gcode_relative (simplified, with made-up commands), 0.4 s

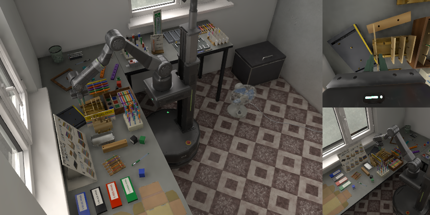R 652 -44 112, -1 0 -100, -100 7 1, 14. Base. Camera 735 1463 1514, -28 -63 -72, -90 43 -2

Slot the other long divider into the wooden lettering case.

G91 G1 X-0.5 Y-0.1 Z-3.5
